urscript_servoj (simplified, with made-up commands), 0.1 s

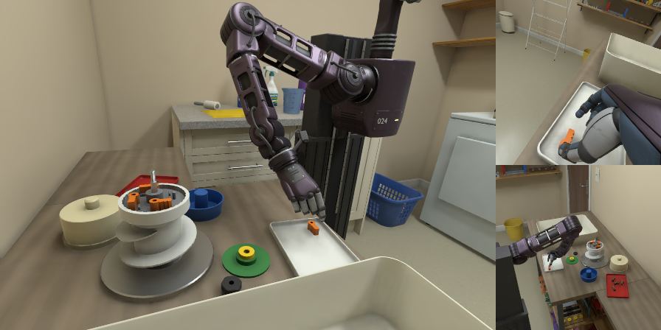R joints 27 121 -84 128 58 11 54, 258 -368 857, 5 40 -91, 99 -13 0, 27, tips 13 13 105, 13 67 105, 5 37 62, -8 34 55, -18 33 50. Torso joints 608. Base. Camera 645 -721 1139, -85 41 -34, 42 91 4
servoj([0.4628, 2.1042, -1.4623, 2.2349, 1.0148, 0.1989, 0.9457])
rq_move(171)
set_thumb([0.013, 0.013, 0.105])
set_index([0.013, 0.067, 0.105])
set_middle([0.005, 0.037, 0.062])
set_ring([-0.008, 0.034, 0.055])
set_little([-0.018, 0.033, 0.050])
set_torso([0.608])
set_base([0.000, 0.000, 0.0000])

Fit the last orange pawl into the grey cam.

servoj([0.5018, 2.0719, -1.4964, 2.2200, 1.0263, 0.1796, 0.9161])
rq_move(172)
set_thumb([0.013, 0.012, 0.105])
set_middle([0.005, 0.036, 0.062])
set_ring([-0.008, 0.033, 0.055])
set_little([-0.018, 0.033, 0.049])
